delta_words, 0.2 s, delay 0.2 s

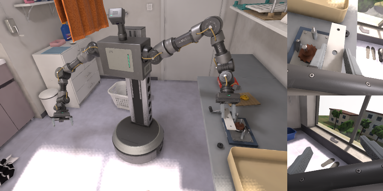R -644 807 879, 48 7 -87, -78 -41 -46, 110. L 403 592 646, -14 64 -75, -98 0 18, 40. Base. Camera 1514, -4 56 83, 100 7 0

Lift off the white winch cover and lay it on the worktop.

R right 0 L left 46 down 67 away 9 tipaway 0 close 10 B500500500
